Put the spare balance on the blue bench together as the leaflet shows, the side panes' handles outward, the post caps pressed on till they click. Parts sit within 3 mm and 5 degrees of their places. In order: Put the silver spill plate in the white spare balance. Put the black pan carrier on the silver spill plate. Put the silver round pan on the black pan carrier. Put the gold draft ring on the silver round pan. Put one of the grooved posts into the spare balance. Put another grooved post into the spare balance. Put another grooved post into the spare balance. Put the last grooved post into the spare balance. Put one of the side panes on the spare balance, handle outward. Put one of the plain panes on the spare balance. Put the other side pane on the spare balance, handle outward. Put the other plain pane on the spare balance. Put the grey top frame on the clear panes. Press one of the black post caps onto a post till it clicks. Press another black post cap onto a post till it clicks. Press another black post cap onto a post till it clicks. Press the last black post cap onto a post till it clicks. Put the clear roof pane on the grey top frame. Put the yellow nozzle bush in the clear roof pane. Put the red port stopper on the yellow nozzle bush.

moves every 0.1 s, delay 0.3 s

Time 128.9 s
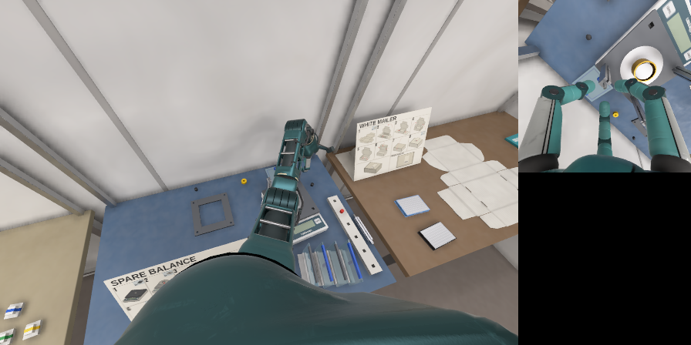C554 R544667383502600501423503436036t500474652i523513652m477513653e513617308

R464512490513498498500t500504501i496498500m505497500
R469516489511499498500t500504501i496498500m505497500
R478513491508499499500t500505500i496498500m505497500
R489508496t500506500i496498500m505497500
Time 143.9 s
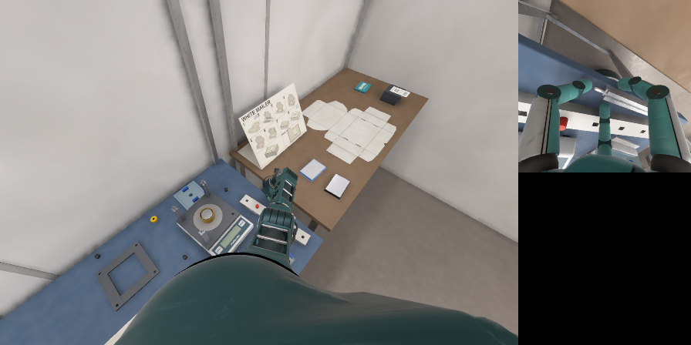C554 R518714364509599492574488434046t500469652i528516653m473516653e511627299

hold
Ri497498501m503498501
Ri497498501m503498501
Ri497498501m503498501
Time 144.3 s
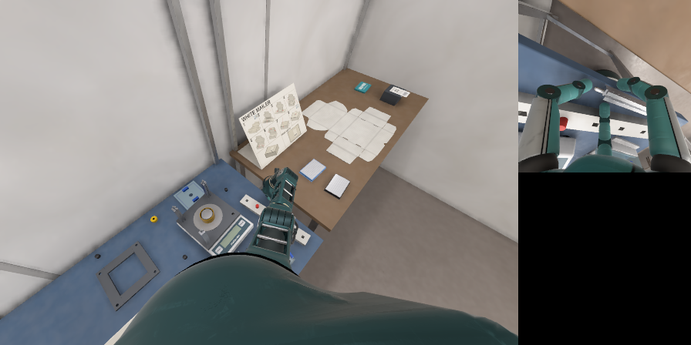C554 R518714364509599492574488434045t500469652i527515653m474515653e511627299

Ri496498500m504498500
Ri496497500m505497500
Ri495497499m505497499
Ri495497499m505497499
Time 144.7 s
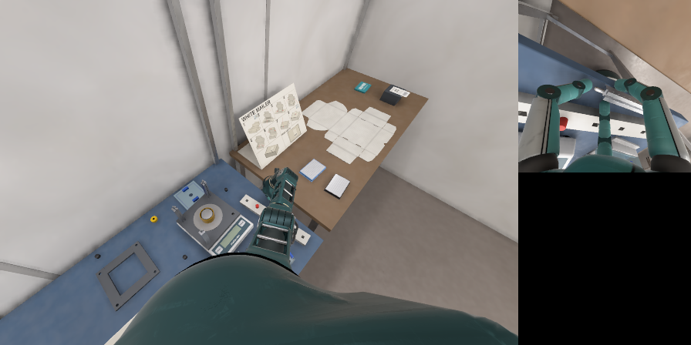C554 R518714364509599492574488434039t500469652i523513655m478513655e511627299

Ri495497499m506497499
Ri495497499m505497499
R500501499i495497499m506497498
R499496498i495497498m506497497
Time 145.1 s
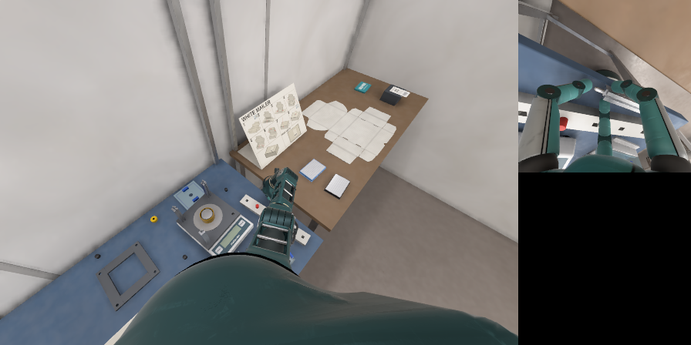C554 R518714364509599492574488434031t500469652i518510654m483510654e511627299

R498490497i495497498
R497485497
R497484497
R498483497
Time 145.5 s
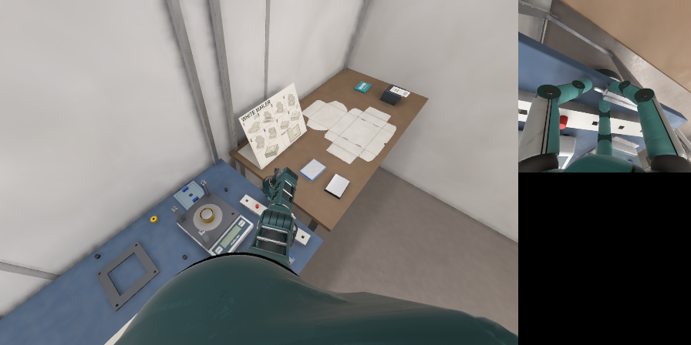C554 R518713363509599492574488434028t500469652i516509654m485509654e510628297

R498482498
R499481499
R499479499
R500478499
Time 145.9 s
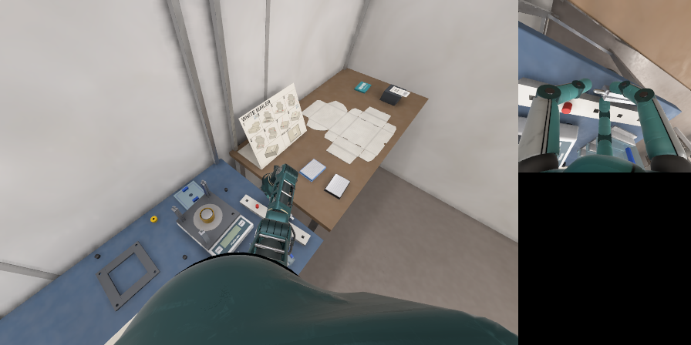C554 R517707362509599492574488434028t500469652i516509654m485509654e509632293

R499478499
R499478499
R499478499
R500478499
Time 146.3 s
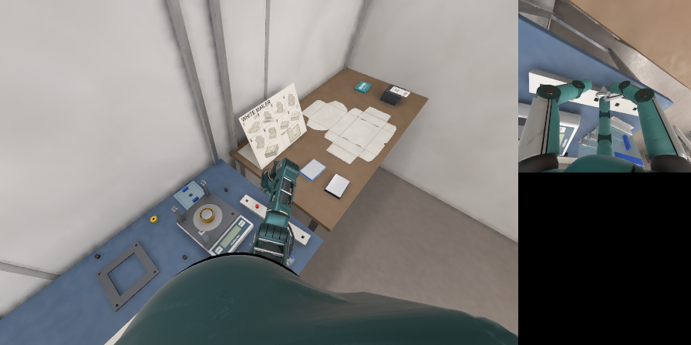C554 R516697362509599492574488434028t500469652i516509654m485509654e508633290

R500479500
R499479500
R499480500
R500487499
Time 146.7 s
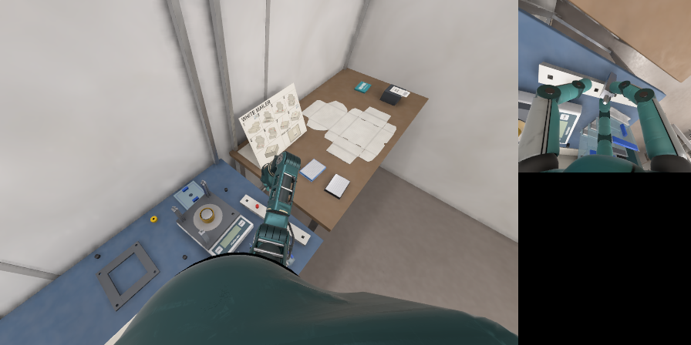C554 R516689361509599492574488434028t500469652i516509655m485509654e508634290

hold
R500500500
hold
hold
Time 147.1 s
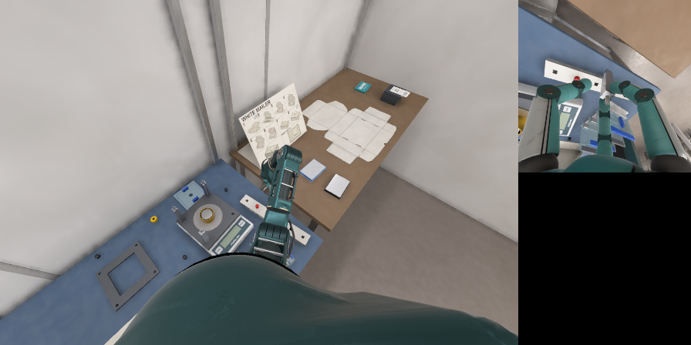C554 R516681361509599492574488434028t500469652i516509655m485509654e508633291

hold
hold
Rt500505500i496497498m503498499
hold
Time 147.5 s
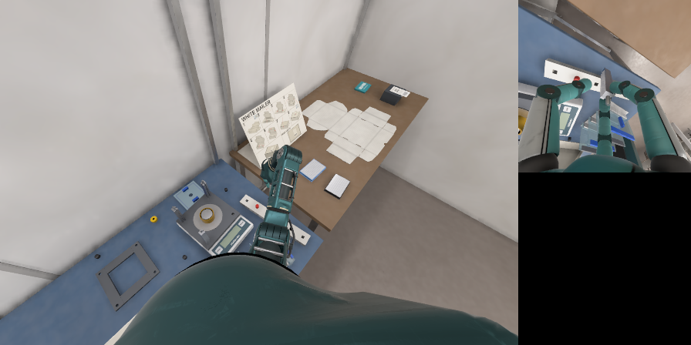C554 R516681361509599492574488434028t500469652i516509655m485509654e508633291

Rt500505500
Rt500505500
Rt500505500
Rt500505500
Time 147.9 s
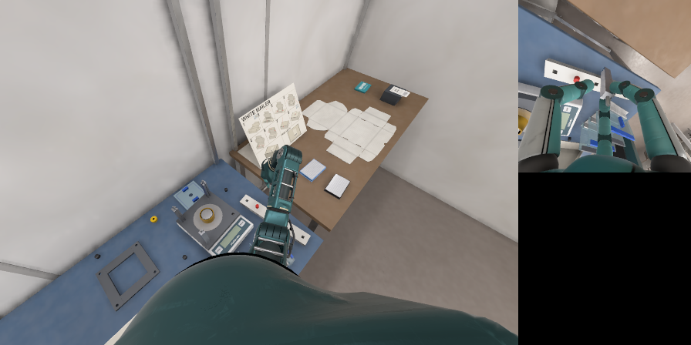C554 R516681361509599492574488434025t500473652i516509654m485509654e508633291

Rt500505500
Rt500505500
Rt500505500
Rt500505500
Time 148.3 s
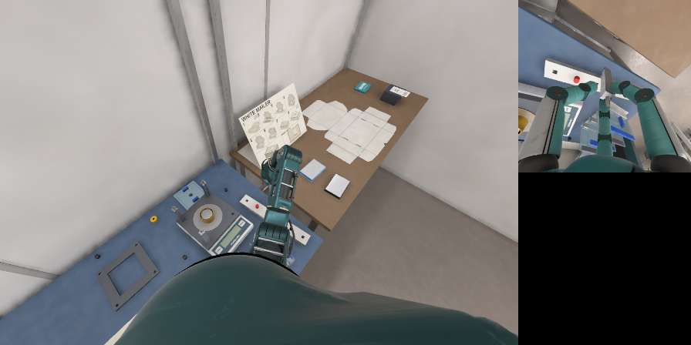C554 R516681361509599492574488434022t500478652i516509654m485509654e508633291

Rt500505500
Rt500505500
Rt500505500
Rt500505500
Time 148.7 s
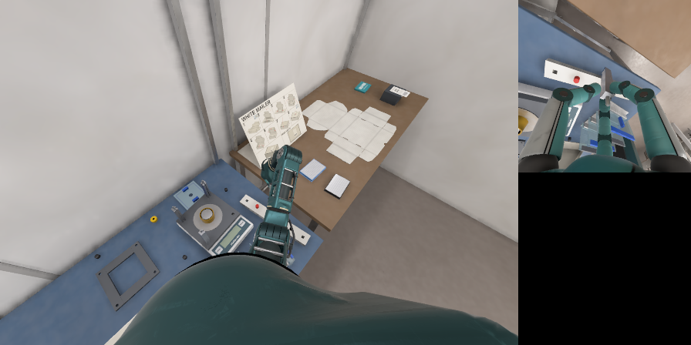C554 R516681361509599492574488434017t500485652i516509654m485509654e508633291

Rt500502499i493496497m507496497
Rt500506496i486492493m514492493
Rt500511493i479488488m521488488
Rt500513492i478487486m522487486
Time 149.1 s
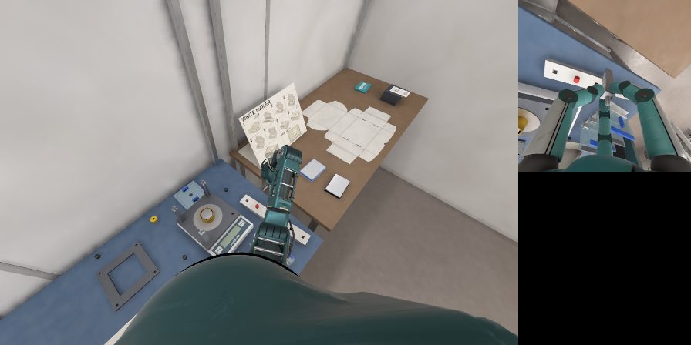C554 R516681361509599492574488434014t500490653i516509654m484509654e508633291

Rt500511493
Rt500510494i478488486
Ri478488487
Rt500509495m521489487
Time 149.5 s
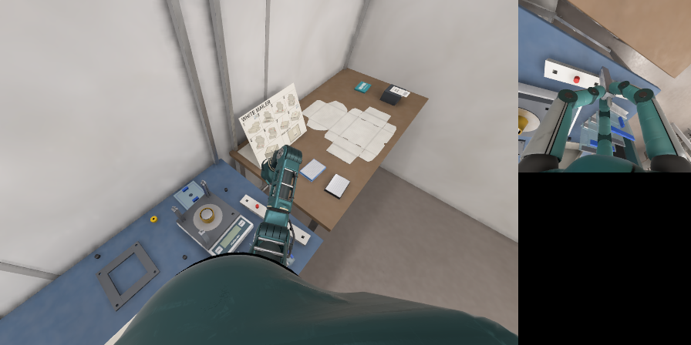C554 R516681361509599492574488434011t500492651i515508654m486508654e508633291

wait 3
Ri478488486m521489487
Rt500509496i478489486m522489487
Ri477489486m522489487
Ri477489486m522490487
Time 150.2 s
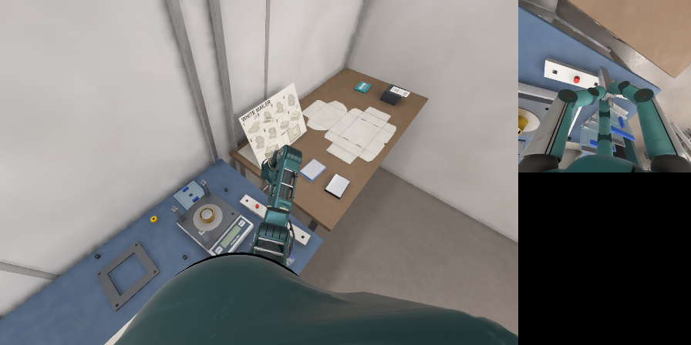C554 R516681361509599492574488434010t500492650i515508654m486508654e508633291

Ri477489486m522490487
Ri477489486m522490487
R498495501500497501500i477489486m522490487
R495487502499492501500i477489486m522490487
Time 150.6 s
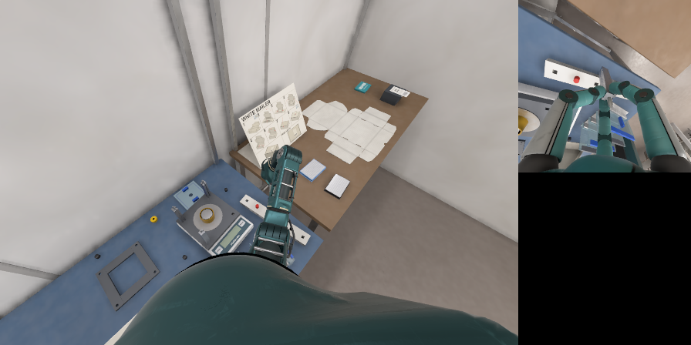C554 R516681361509599492574488434011t500492651i515508654m486508654e508633291

R491484504499485502500i477489486m522490487
R486488507498476503500i477489486m522490487
R482495508497471504500i477489486m522490487
R480498510497469504500i477489486m522491487
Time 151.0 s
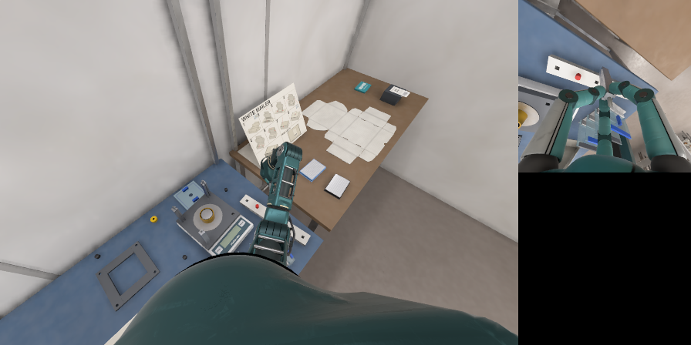C554 R515678362509599492579488440011t500492651i515508654m486508654e508632292

R479499509498469504500t500508495i477489486m523491487
R479500509498469504500i477490486m523491487
R478500509498469503500i477490486m523491487
R477500510499469503500i476490486m523491487
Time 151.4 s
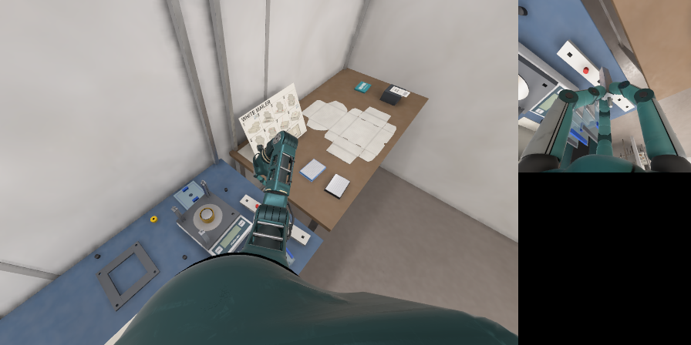C554 R507676365507599492597491478011t500492651i515508654m486508654e508626300

R475500510501469503500t500508496i476490486m523491487
R473499510504469502500i476490486m523491487
R474499510507469500500i476490486m523491487
R476500510509470499500i476490486m523491487
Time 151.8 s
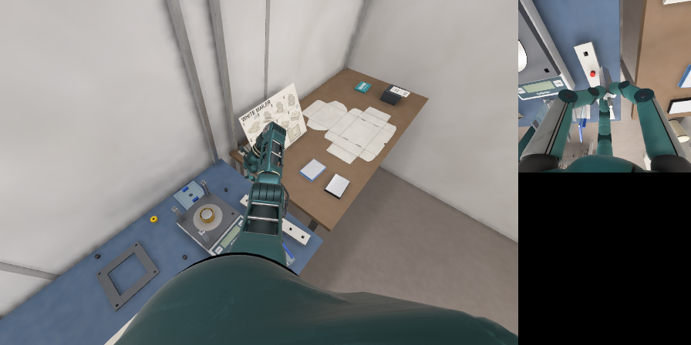C554 R497677369506600493597496524011t500492651i515508654m486508654e504615311

R479501509511471498500i476490486m523492487
R483502509510471498500i476490486m523492487
R487504508508470497500i476490486m523492487
R490503507506469497500i476490486m523492487
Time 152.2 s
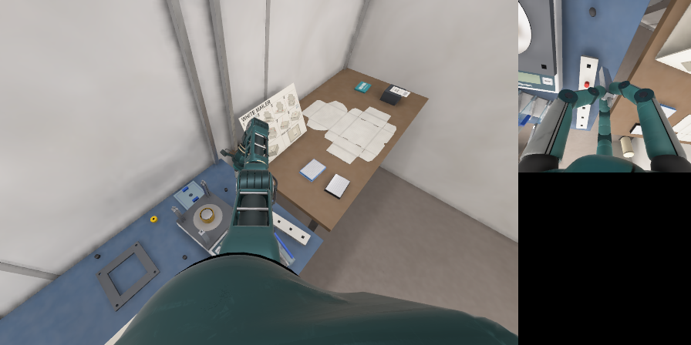C554 R487677374507600506577491564011t500492651i515508654m486508654e497608316

R493503503504469497500i476490486m524492487
R494502502503469497500i476490486m524492486
R495502500501469496500i476490486m524492486
R495501499500469496500i476490486m524492487
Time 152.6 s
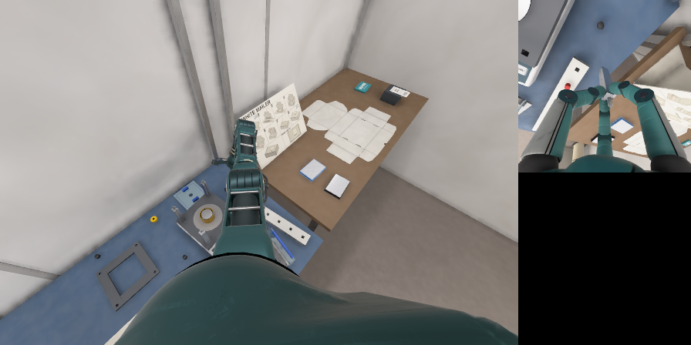C554 R481678377504598520541480589011t500492651i515508654m486508654e492607317

R496500498499469496500i476490486m524492487
R497500497499469496500t500507497i476490486m524492487
R497499496498469497500i476490486m524492487
R497499494496469497500i475490486m524492487
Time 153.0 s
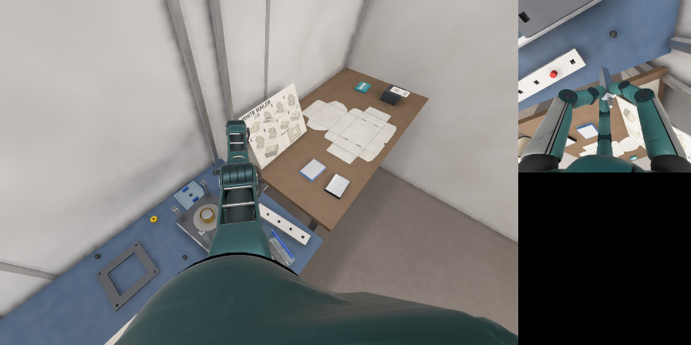C554 R479679378499597522496478597011t500492651i515508654m486508653e488604318

R496499493496469496500i475490485m524492486
R496499493495469496500i475490485m524492486
R495499492494469497500i475490485m524492486
R495498491494469498500i475491485m524492486
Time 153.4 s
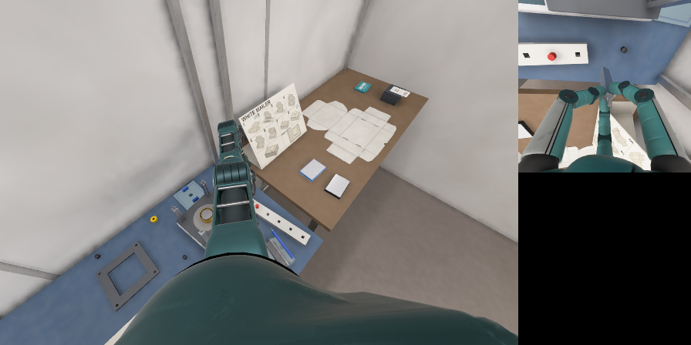C554 R478679376494598517452483586011t500492651i515508654m486508653e484603318

R495498490494470498500i475491485m524492486
R494498488494470499500i475491485m524493486
R493497487494469500500i475491485m524493486
R492497484494469500500i475491485m524493486
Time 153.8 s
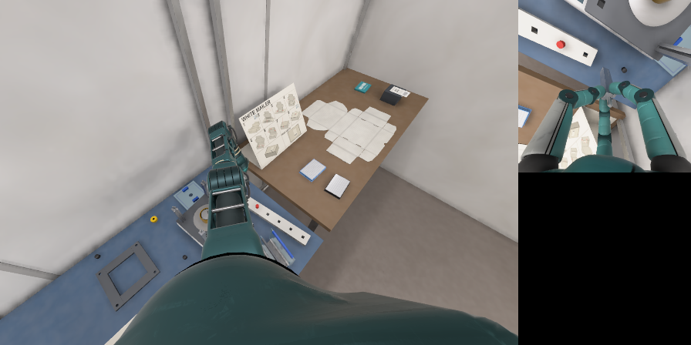C554 R476679372493600505418491557011t500492651i515508654m486508653e480605316

R494495484496469500500i475491485m524493486
R497493483498469500500i475491486m524493487
R501488484500468500500i475491486m524493487
R503482484502468501500t500506497i475491486m524493487
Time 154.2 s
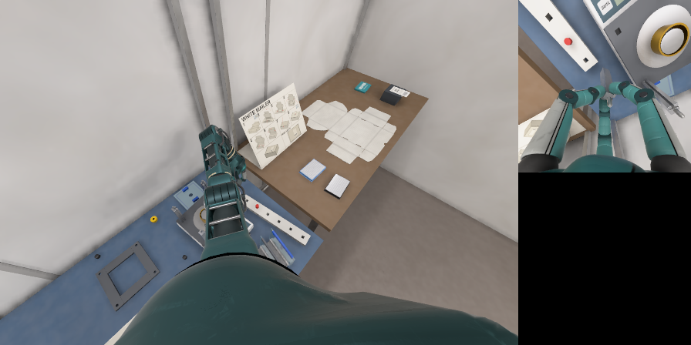C554 R473677367494600495402495521011t500492651i515508654m486508653e478614310

R502479482502469502500i475491486m524493487
R499479478501469504500i475491486m524493487
R495484475500469505500i475491486m524493487
R492491473500469505500i475491486m524493487
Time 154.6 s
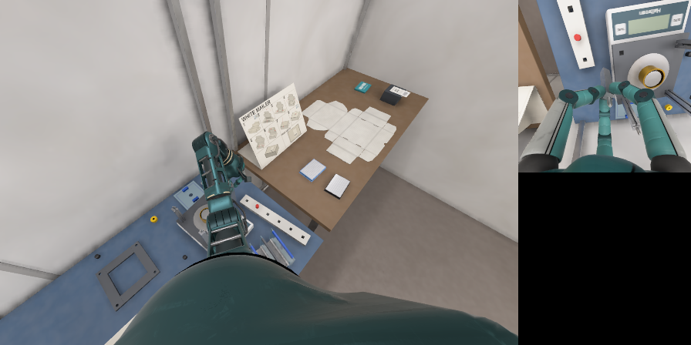C554 R473671359496600493405494469011t500492651i515508654m486508653e479626298

R492502476500473504500i475491486m524493487
R494513482500481503500i475491486m524493487
R496516490499490502500i475491486m524493487
Ri475491486m524493487
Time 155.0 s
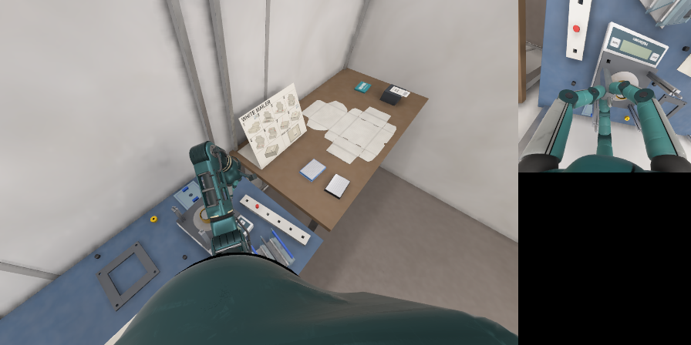C554 R471666348494599491429489431011t500492651i515508654m486508653e481635287

Ri475491486m524493487
Ri475491485m524494487
Ri475491485m524494487
Ri475491485m524494487
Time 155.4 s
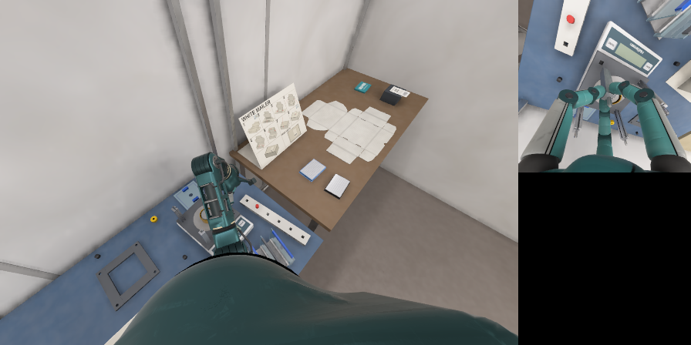C554 R470671344493599489439487422011t500492651i515508654m486508653e483639280

Ri475491485m525494487
Ri475491485m525494487
R500500500i475491485m525494486
R503501499502500499500i474491485m525494486
R508503497504500497500t500505497i474491485m525494486
R509504497504500496500i474491485m525494486
R505503498i474491485m525494486
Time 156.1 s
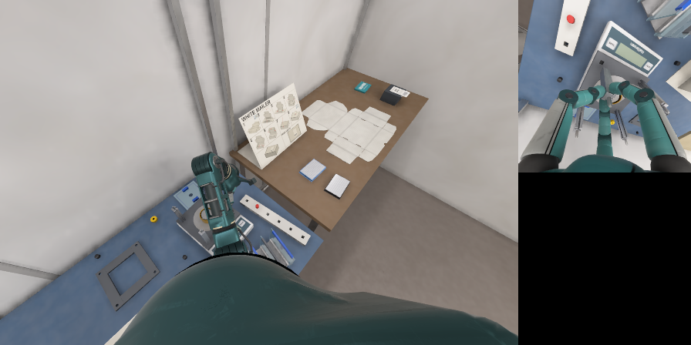C554 R470671344493599490438487422011t500492651i515508654m486508653e483639280

R501503500501500499500i474491485m525494486
R500503500i474491485m525494487
R500503500i474491485m525494487
Ri474491485m525494487
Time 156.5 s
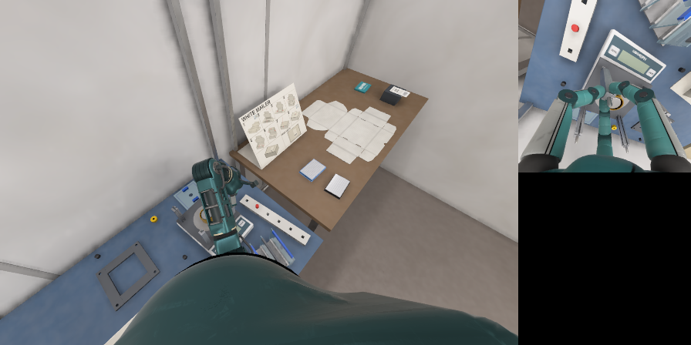C554 R473672344497600494438493422011t500492651i515508654m486508653e484641277

Ri474491485m525494487
Ri474491485m525494487
Ri474491485m525494487
R500503500i474491485m525494487
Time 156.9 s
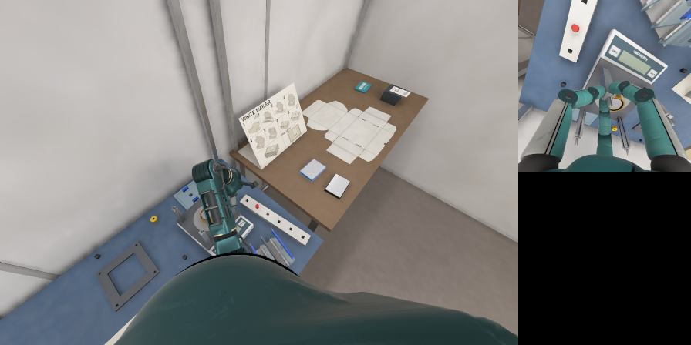C554 R473673344497600494438494422011t500492651i515508654m486508653e484641276

R500510500i474491485m525494487
R500511500i474491485m525494487
R500506500i474491485m525494487
R500501500t501505498i474492485m525494487
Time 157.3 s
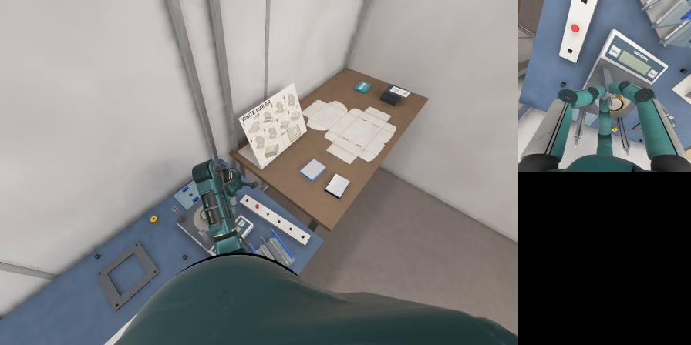C554 R473674344497600495438494422011t500492651i515508654m486508653e484641276

Ri474492485m525494487
Ri474492485m525494487
Rt500502499i486496494m513496495
Rt500500499i499500500m501500500
Rt500499500i501500500m499500500
Rt500498500i501501500m499501500
R500501500t500498500i501501499m499501499
Rt500497500i502501499m498501499
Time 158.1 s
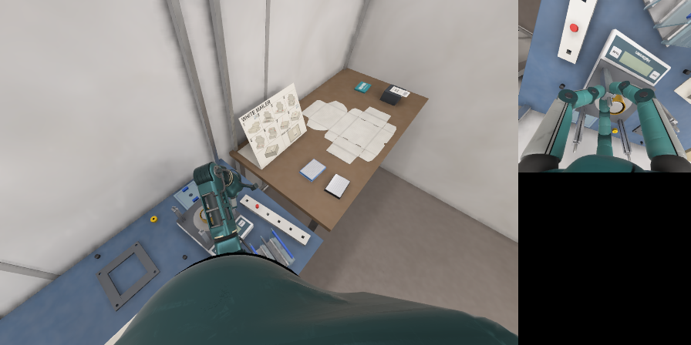C554 R473676344497600495438494422013t500491651i516509654m485509654e485641275

Rt500490501i506503499m494504499
Rt500486501i508505499m491505499
Rt500488500i505503499m494503499
Rt500493501
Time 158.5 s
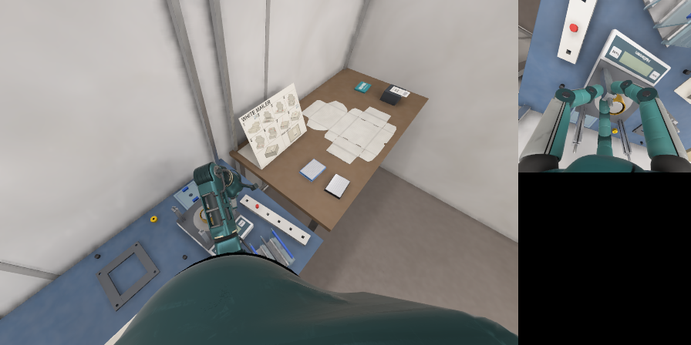C554 R473677344497600494438494422018t500488651i518510653m483510653e485641275

Rt500497500
Ri499500500
R500493500m501500500
R500481500
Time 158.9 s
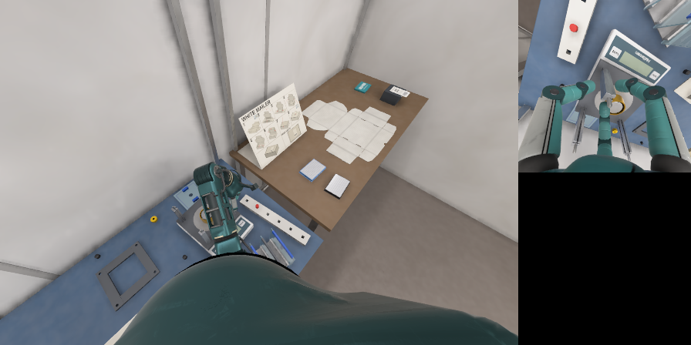C554 R473677344497600495438494422037t500475652i524514652m477514652e485642275

R500474500
R500474500
R500481500
R500491500
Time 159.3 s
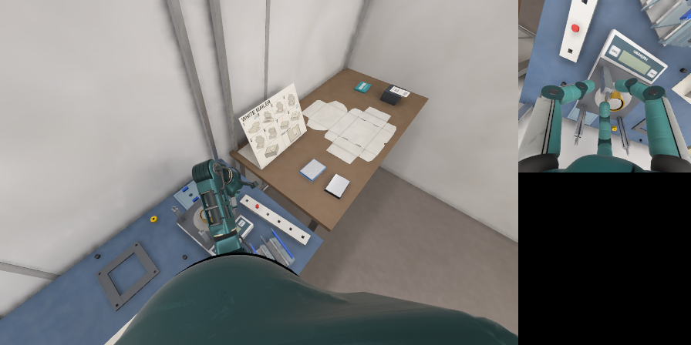C554 R473673344497600495438494422037t500474652i523513652m477513652e484641276

hold
hold
hold
hold
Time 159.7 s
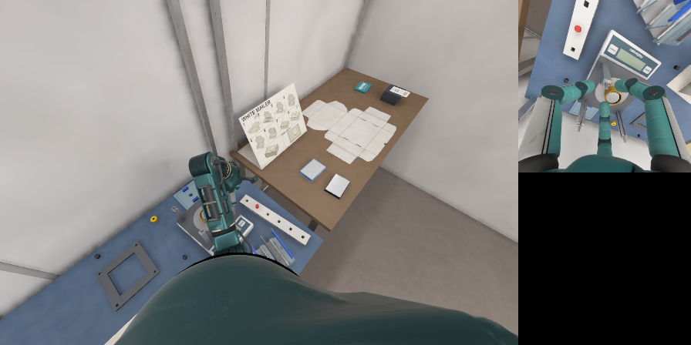C554 R473665344497600495438494422036t500474652i523513652m477513652e483640279

R516496494500506500500
R532493486500513500500
R543496480500517499500
R548502477500519498500
R550507476500519498500
R550509476500519498500
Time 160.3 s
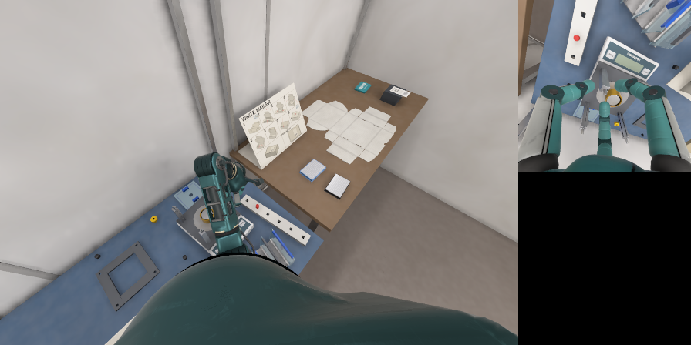C554 R479664341496600495431494428036t500474652i523513652m477513652e486640278

R548510475500519498500
R546510475499520498500
R545509475499520499500
R544508476500519499500
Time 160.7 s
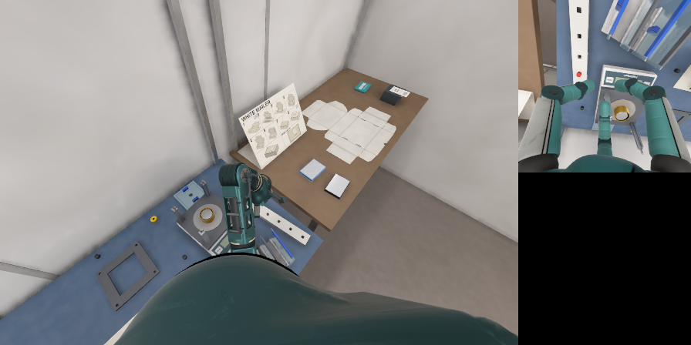C554 R500666331497600497414496450036t500474652i523513652m477513652e493644270

R542507475499519498500
R541506475499519498500
R540505476499519498500
R539504476500519498500
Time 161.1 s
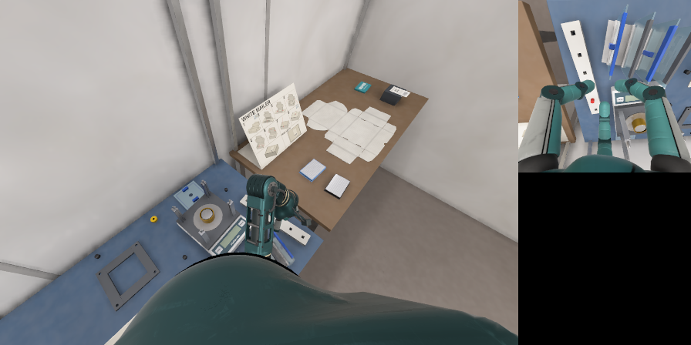C554 R519670321497600497403496477036t500473652i523513652m477513652e498646262

R539504475500520499500
R539504475499519499500
R540504475499519498500
R540504475500519498500
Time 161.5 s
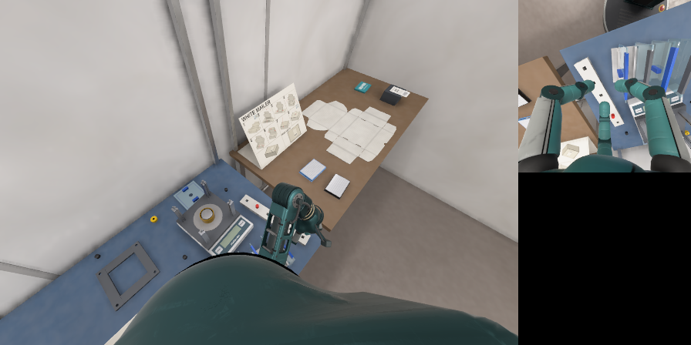C554 R537672310498600497400498505036t500473652i523513652m477513652e502647259

R540504474500519498500
R540504474500519499500
R540504474499520499500
R540504474499520499500
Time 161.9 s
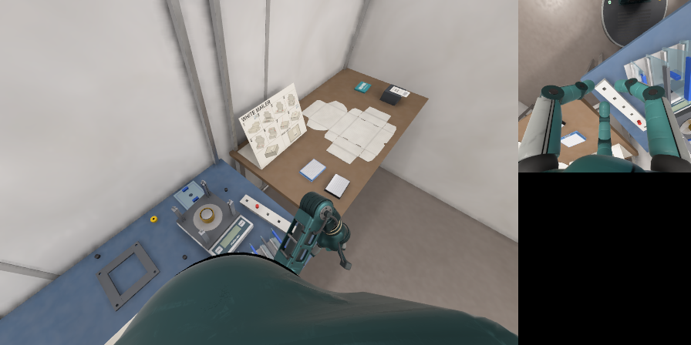C554 R552674301498600497405499530036t500473652i523513652m477513652e506647258

R541503473500519498500
R541503473500519498500
R541504473500519499500
R541504472500519499500
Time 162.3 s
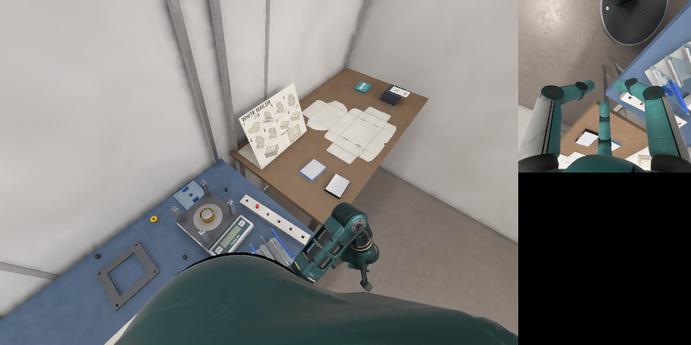C554 R571676288498600498419500559036t500473652i523513652m477513652e514645259

R542503472500519499500
R542503472499519499500
R542503472499520499500
R541503471500520499500
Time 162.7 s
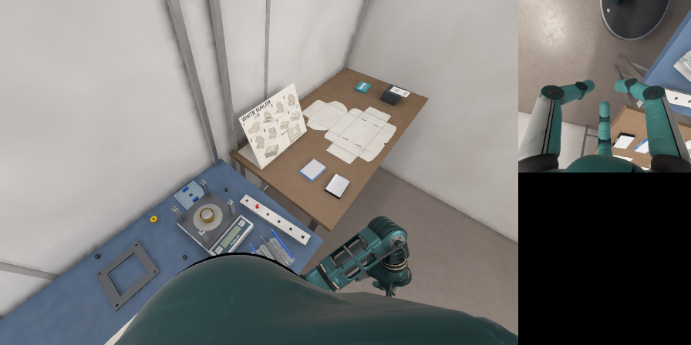C554 R587677278498600499436500577036t500473652i523513652m477513652e525642260

R541503471500519499500
R540503472500518498500
R534502476500516498500
R526501481500513499500
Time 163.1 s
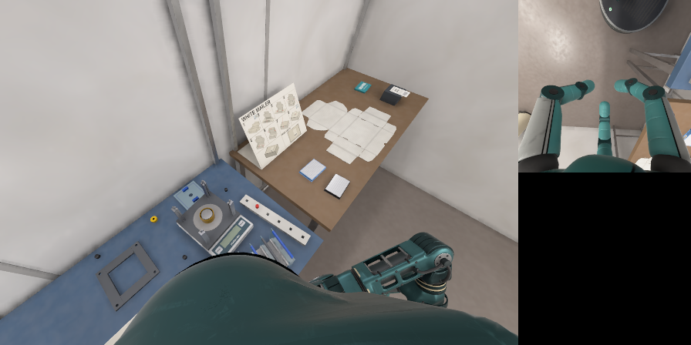C554 R607679264499600499465500594036t500473652i523513652m477513652e540635259

R514500489
hold
hold
hold
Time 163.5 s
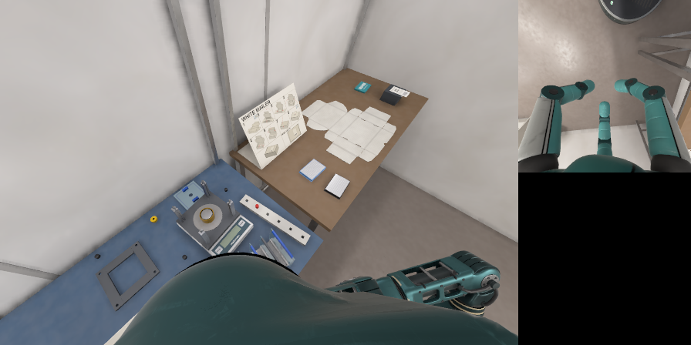C554 R621680254500600500488500599036t500473652i523513652m477513652e555624257

hold
R500500500500501500500
B497500502
R500500500500500500500 B489500510
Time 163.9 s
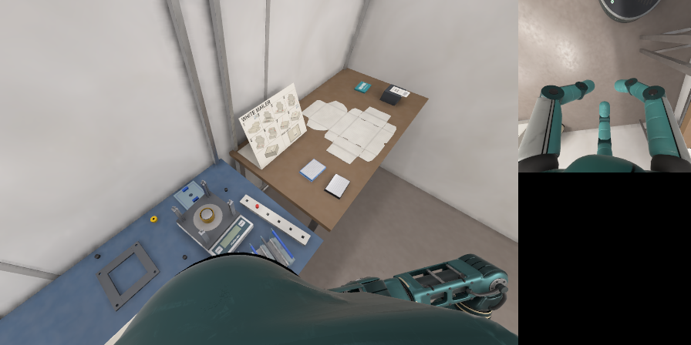C554 R623680253500600500489500599036t500473652i523513652m477513652e556623256

B478500521
R500500498 B466499533
R501500497 B456498542
B447498549
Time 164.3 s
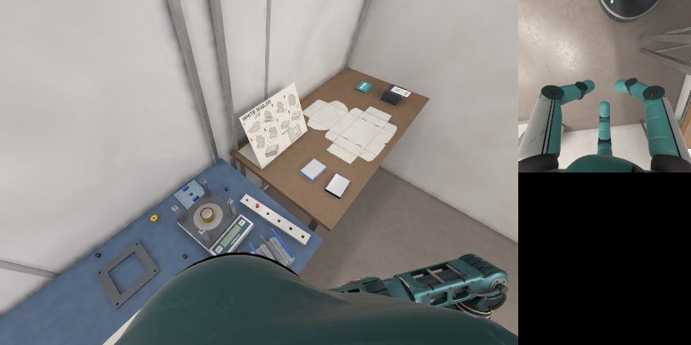C554 R623680252500600499490501599036t500473652i523513652m477513652e556623255

B440497554
B436496560
B434496563
R500500501 B433496561
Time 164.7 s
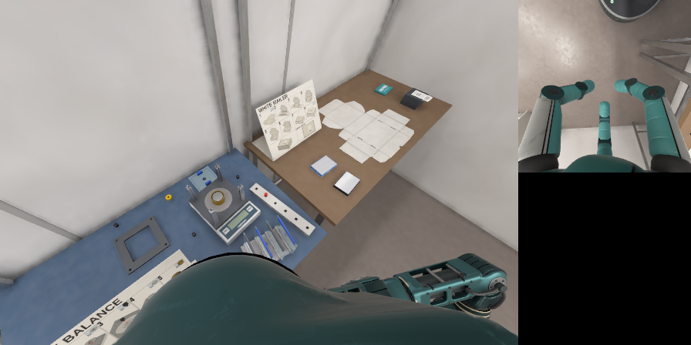C554 R623680253500600500490501599036t500473652i523513652m477513652e557623256

B435496559
B440497555
B446497549
B454498542
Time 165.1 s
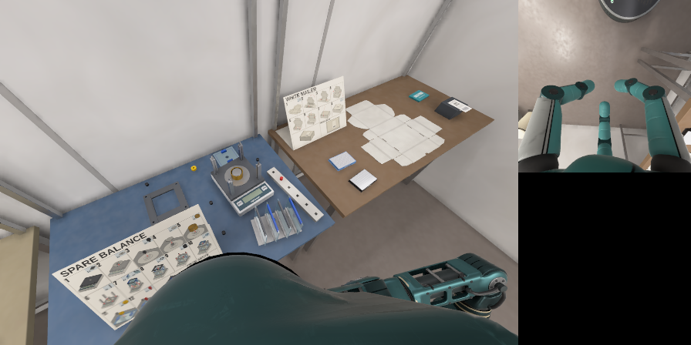C554 R623680253500600500490500599036t500473652i523513652m477513652e557623257

R500500502 B464499533
B476499522
R500500502 B487499512
R499500502 B500499507
